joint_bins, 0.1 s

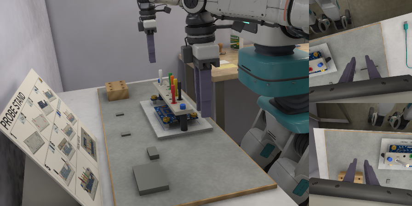R joints 105 59 -93 106 100 -98 48, 437 -289 165, 0 0 -100, 0 100 0, 25. L joints 116 72 -102 118 -77 97 -134, 375 327 165, 0 0 -100, 0 100 0, 34. Torso joints 313. Base. Camera 550 1031 461, -7 -93 -35, -99 11 -9

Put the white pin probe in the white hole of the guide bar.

done
